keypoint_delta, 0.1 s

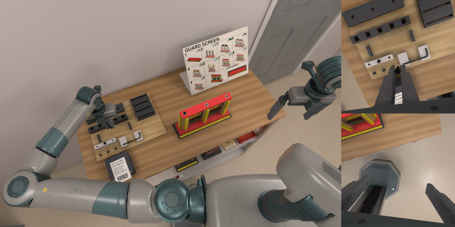R 433 706 352, 0 100 0, 100 0 -1, 128. L -317 881 398, 0 100 1, 98 0 22, 12. Base. Camera 1084, -3 89 46, 100 3 0

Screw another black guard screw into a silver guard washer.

R500500500501500500501500500 L559487519490501496514501497 B500500500
